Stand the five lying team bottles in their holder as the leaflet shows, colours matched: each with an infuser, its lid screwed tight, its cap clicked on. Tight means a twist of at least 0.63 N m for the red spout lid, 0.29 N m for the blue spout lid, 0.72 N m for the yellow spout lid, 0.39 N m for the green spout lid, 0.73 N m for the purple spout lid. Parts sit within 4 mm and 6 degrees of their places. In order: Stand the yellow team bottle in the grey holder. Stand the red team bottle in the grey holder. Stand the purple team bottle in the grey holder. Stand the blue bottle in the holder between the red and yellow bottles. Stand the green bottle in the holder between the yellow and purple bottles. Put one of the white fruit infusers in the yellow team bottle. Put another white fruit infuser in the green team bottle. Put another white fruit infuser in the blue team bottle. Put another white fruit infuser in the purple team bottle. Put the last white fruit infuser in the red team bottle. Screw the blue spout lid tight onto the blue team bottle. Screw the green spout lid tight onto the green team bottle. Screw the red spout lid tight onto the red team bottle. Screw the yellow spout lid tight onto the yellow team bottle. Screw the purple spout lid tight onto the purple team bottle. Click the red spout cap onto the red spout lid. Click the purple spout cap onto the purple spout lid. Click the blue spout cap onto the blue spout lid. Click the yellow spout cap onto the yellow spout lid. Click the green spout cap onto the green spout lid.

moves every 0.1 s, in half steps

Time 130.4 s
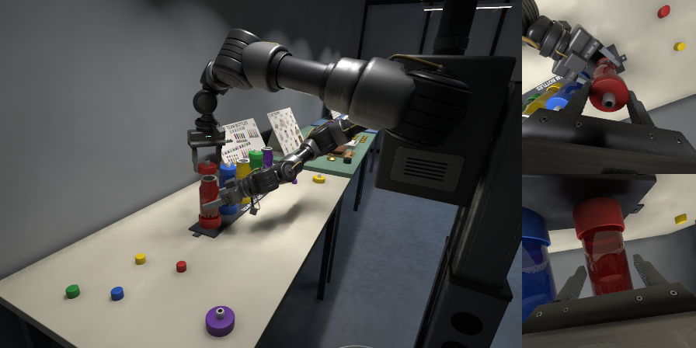C520 R458613477410542508491500400084e563565522 L460582474500600500413500450062e490498420

R485510503 L504500512500386500500e509502513
R496502501 L504500512500386500500e510510517
L504500512500388500500e508514514
L504504512500396500500
L500516507500426500500
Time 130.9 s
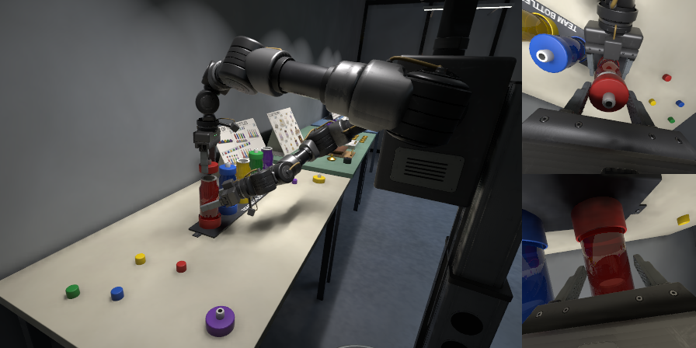C520 R457614477410543507492500400084e562565521 L461583477500600500489500401062e492501425

R500500500 L500526503500462500500
L501522502500486500500
hold
hold
L502500499
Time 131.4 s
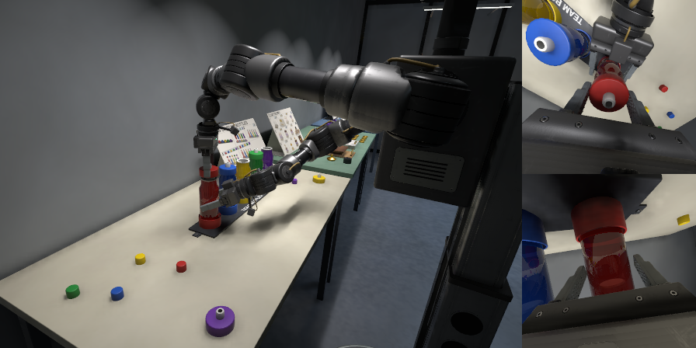C520 R457614477410543507492500400084e562565521 L461586477500600500499500400062e493505426

hold
hold
L500506500
L500512500
L500518500
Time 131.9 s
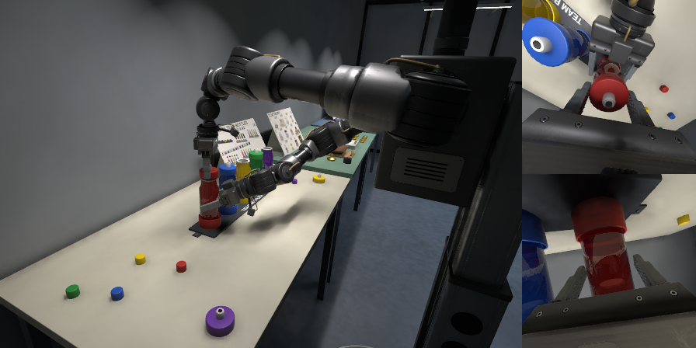C520 R457614477410543507492500400084e562565521 L461588477500600500499500400062e492506426

R500500500500500500464 L500524500
L500526500
L500526500500506500507
L500518500500536500500
L502510499500574500500
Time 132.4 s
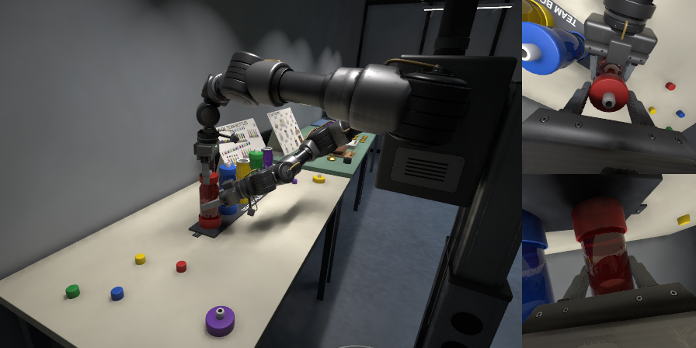C520 R457614477410542508492500400066e562565521 L461592477500600500484500401063e492509426

L500510497500604500500
L499510498500620500500e498476494
L499510498500628500500
L500510497500630500500e502486499
L499510498500630500500e500500500
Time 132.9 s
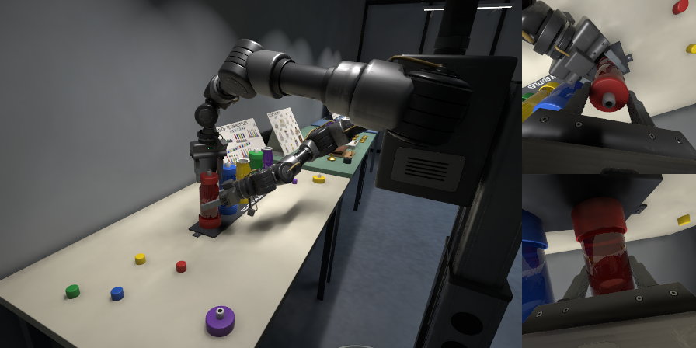C520 R457614477410543508492500400066e562565520 L461592477500600501406500465063e492503425

L499510498500628500500e501508502
L499510498498628501500e501502502
L499508498500630500490e500506500
L499508498500632500500e500504500
L499508498500630500500e501506502
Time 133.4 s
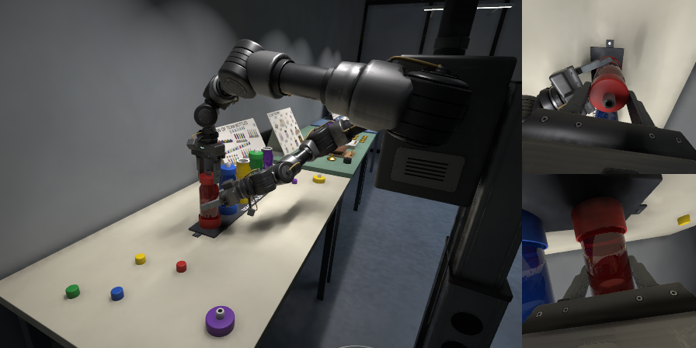C520 R457614477410543508492500400066e562565521 L461592477500600501426500568062e492503425

L500508500500630500500e502504503
L500508500500630500500e502504503
L500508500500630500500e502502503
L500508500500630500500e497504500
L500506500500630500500e497508500
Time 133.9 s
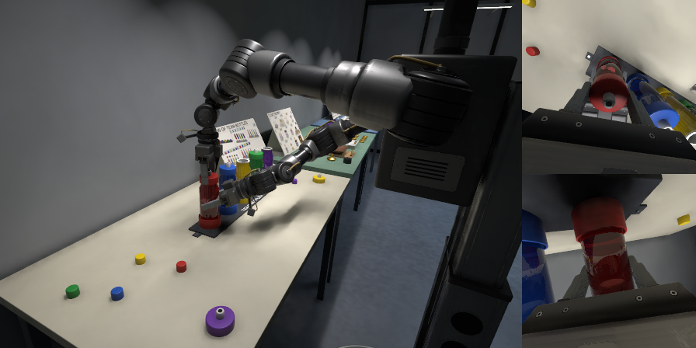C520 R457614477410542508492500400066e562565521 L461593477500600500528500596062e493503426

L500506500500630500500e501504502
L500506500500630500500e501506502
L502506499500632500500e500502500
L502506499500632500500e500502500
L502506499500630500500e499500498
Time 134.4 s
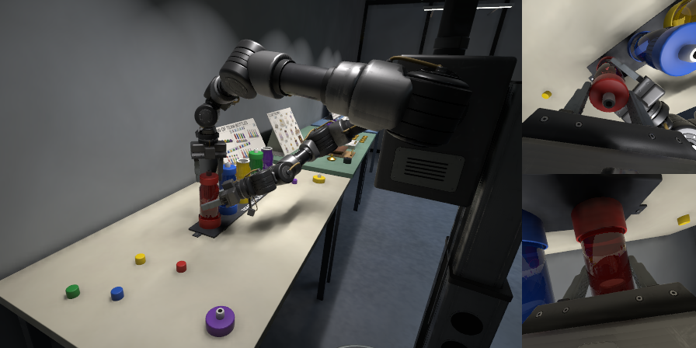C520 R457614477410542508492500400066e562565521 L461593477500600500599500517062e493503426

L502506499500630500500e500506500
L502506499500630500500
L502504499500630500500e499500498
L502504499500628500500
L500504500500618500500
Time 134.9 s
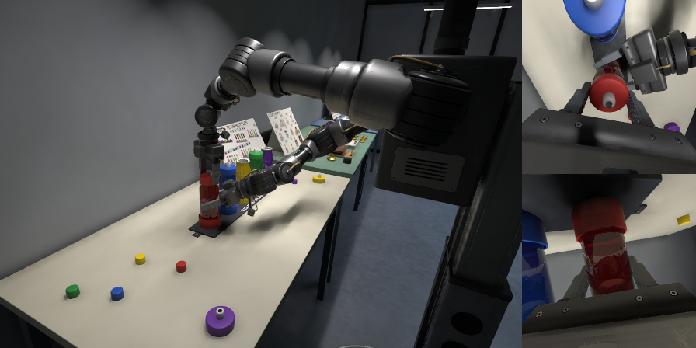C520 R457614477410543508492500400066e562565521 L461593477500600500560500420062e493502426

L502504499499602498500
L502504499500562500500
L502504499500526500500
hold
hold
